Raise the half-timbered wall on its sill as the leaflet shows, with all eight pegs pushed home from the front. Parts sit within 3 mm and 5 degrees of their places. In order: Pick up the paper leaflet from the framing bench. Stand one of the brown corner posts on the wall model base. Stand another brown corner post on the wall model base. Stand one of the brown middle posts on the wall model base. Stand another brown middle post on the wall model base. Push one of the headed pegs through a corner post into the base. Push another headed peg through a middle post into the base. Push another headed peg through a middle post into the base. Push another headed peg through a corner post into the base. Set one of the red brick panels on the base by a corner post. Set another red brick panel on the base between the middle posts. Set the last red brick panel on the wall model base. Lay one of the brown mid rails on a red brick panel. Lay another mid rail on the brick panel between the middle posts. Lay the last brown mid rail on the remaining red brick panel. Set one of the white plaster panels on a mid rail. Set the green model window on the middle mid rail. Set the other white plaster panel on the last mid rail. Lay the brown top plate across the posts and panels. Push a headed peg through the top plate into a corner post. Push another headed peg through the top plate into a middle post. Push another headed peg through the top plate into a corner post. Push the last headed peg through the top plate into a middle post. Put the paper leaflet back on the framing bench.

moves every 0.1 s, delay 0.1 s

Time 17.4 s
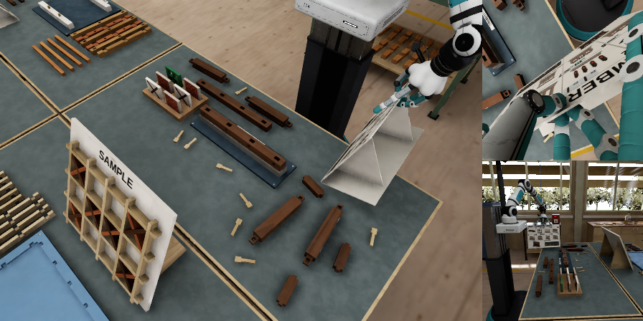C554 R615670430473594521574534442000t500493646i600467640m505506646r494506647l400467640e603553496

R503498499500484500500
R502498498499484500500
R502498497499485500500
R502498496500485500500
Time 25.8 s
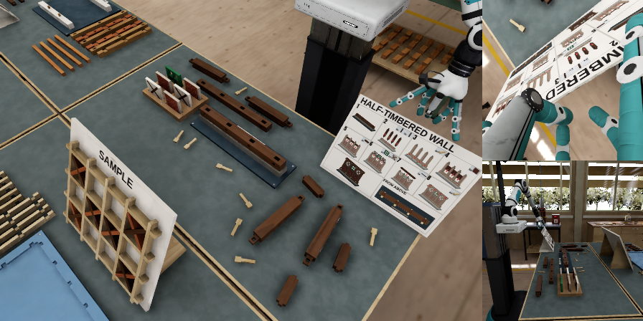C554 R635680420476594475564534568048t500508628i596469642m526536648r474536648l407470644e612553501

Rt500514484i483506507m507509499r493509499l512504505
Rt500511487i483506506l508503503
Rt500506492i482506505
Rt500502494i485505503
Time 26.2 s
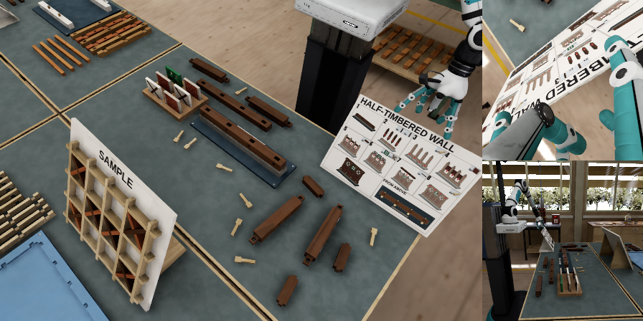C554 R635680420476594475564534568078t500526608i576475652m534546647r466546647l426476653e612553501

Rt500500494i489504502
R498497500499501499500i492503500
R492490493498510496500i493502500
R484482484496521493500i494502500
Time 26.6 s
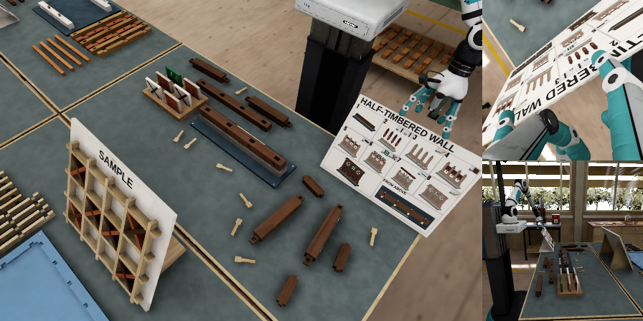C554 R635680420476594475565534568081t500528601i561481655m535547646r465548646l429477654e612552501

R477481476494531491500i494502499
R471484471492537490500i495502499
R468493469491539489500i495501499
R467502468490539490500i495501499
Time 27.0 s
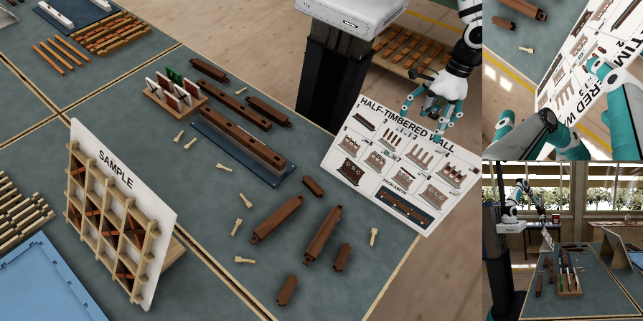C554 R626673410478595476591529531081t500528600i552483654m535547646r465548646l429477654e606552499

R467512468490539491500t500500499i494502498
R466520469489538491500i495502498
R466528470489538491500i495502498
R466533472489537491500t500500501i495502498
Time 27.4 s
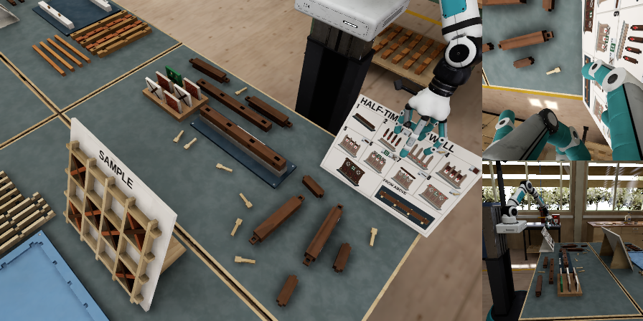C554 R611678395478594475594514470081t500528599i546485652m535547646r465548646l429477654e602558490

R466537474488536491500i494502498
R467538475488536491500i495502497
R468538476488535490500i495501497
R468538476487535490500t500500499i496501497
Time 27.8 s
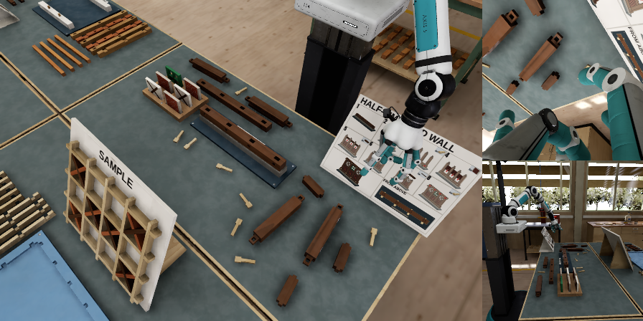C554 R596694383476593473564494423081t500528600i539488649m535547646r465548646l429477654e597571478

R466537476486535490500
R465536476486535490500
R465535476486536489500t500500501i499500500
R465534476485536488500t500500501
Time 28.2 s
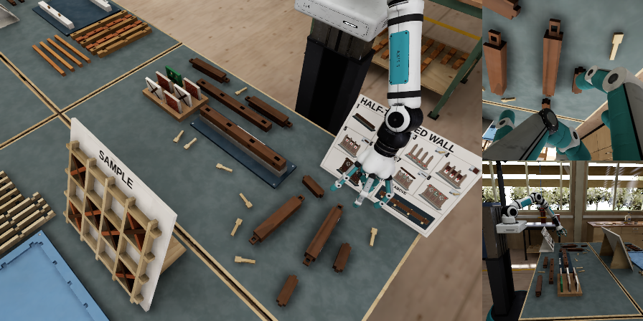C554 R581710371475591468513471405081t500528599i535489646m535547646r465548646l429477654e590587469

R469532479486533489500
R474530484487529490500
R483525490490521493500t500500499
R490519495493513495500
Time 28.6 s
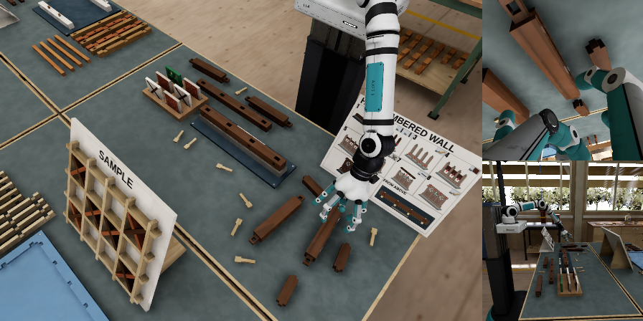C554 R567725362473589464461456420081t500528600i535488647m535547646r465548646l429477654e584604463

R496513498496506498500
R499509501t500500501
R501504502t500500501
hold
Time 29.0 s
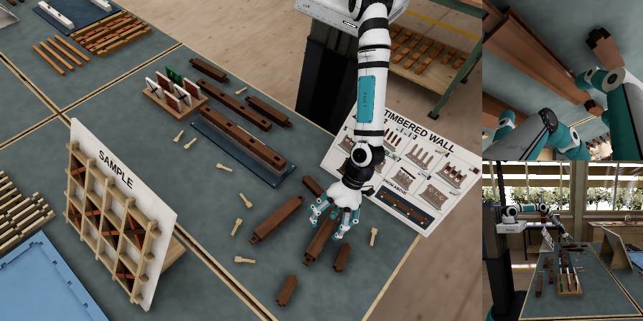C554 R564732360472588462449453428082t500528600i535489647m535547646r465548646l429477654e583612462

hold
Rt500500499
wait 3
Rt500500501
R500498502
hold
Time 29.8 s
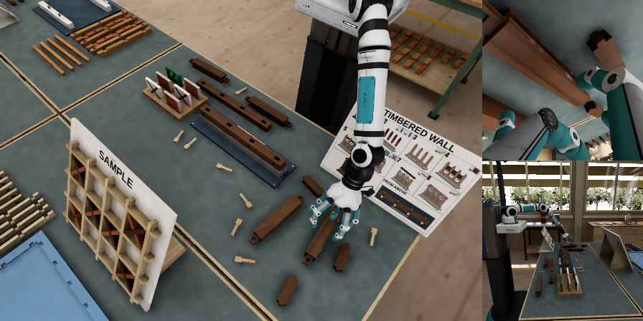C554 R565733360472588462449453428081t500528600i535489647m535547646r465548646l429477654e583612462

Rt500500499
hold
hold
Rt500500501
hold
hold
hold
Rt500500499
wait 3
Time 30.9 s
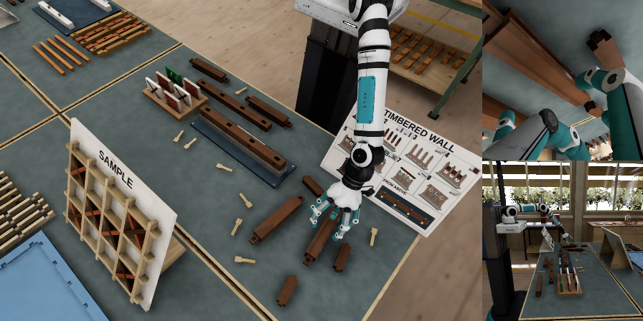C554 R565733360472588462449453428082t500528599i535489647m535547646r465548646l428477654e583612462

Rt500500501
hold
hold
Rt500500499
hold
hold
Rt500500501
hold
hold
hold
Rt500500499
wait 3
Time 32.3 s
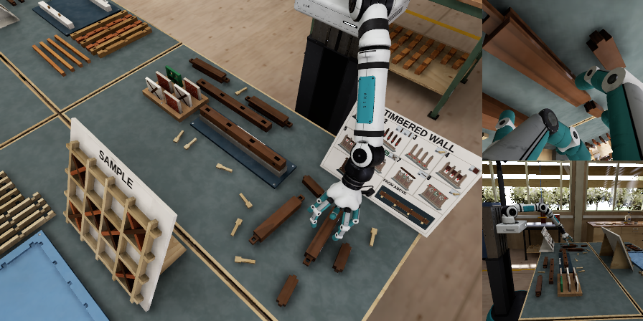C554 R565733360472588462449453428082t500528599i535489647m535547646r465548646l428477654e583612462

hold
Rt500500501
R500500501
R500505501t500500499
R500512502500500499500
R500517502
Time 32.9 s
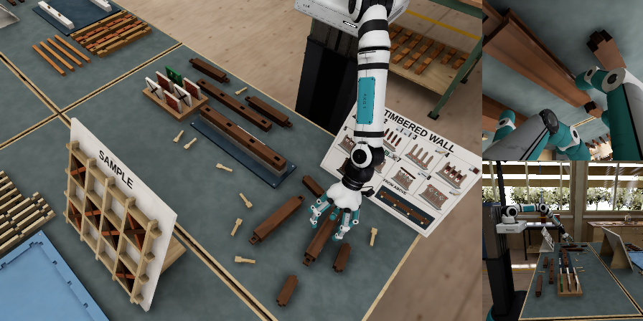C554 R565734360472588462449453428082t500528600i535489647m535547646r465548646l428477654e583613462

R500520502t500500501
R500517502
R500513502
R500508501
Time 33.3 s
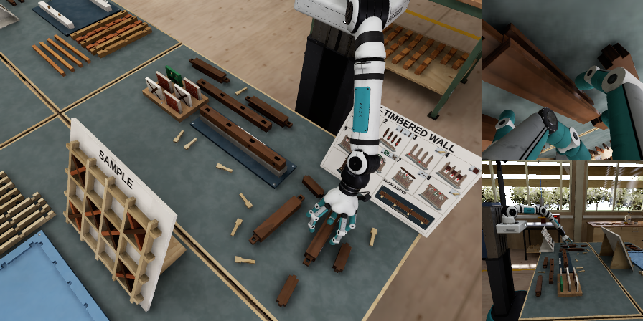C554 R565742360473588462449453428082t500528600i535489647m535547646r465548646l428477654e583621462

R500505501t500500499
R500502502
hold
Rt500500501l493497497
